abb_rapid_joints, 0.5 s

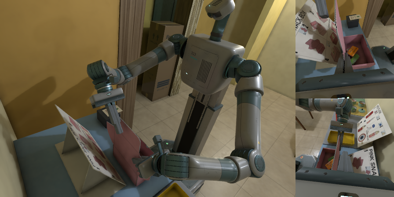R joints 63 8 -39 76 -104 91 -39, 705 73 1095, 0 67 -74, 100 0 0, 0. L joints 48 34 -38 83 -88 84 -59, 667 157 972, -1 -71 -71, -100 0 1, 2. Torso joints 786. Base. Camera 983 491 1595, -59 -60 -55, -76 63 13
T_ROB_R: MoveAbsJ [63.2,8.4,-38.7,76.1,-103.9,90.7,-39.2], vmax, fine, tool0;
T_ROB_R: g_MoveTo 0.0;
T_ROB_L: MoveAbsJ [48.4,34.3,-37.7,83.1,-88.4,84.5,-59.0], vmax, fine, tool0;
T_ROB_L: g_MoveTo 2.4;
Set_torso [785.7];
Set_base [0.0,0.0,0.0];

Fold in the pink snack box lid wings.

T_ROB_R: MoveAbsJ [56.9,10.4,-39.1,91.2,-106.0,91.4,-30.1], vmax, fine, tool0;
T_ROB_L: MoveAbsJ [48.3,34.3,-37.7,83.0,-88.5,84.3,-59.2], vmax, fine, tool0;
T_ROB_L: g_MoveTo 0.3;
Set_base [0.0,0.1,0.0];
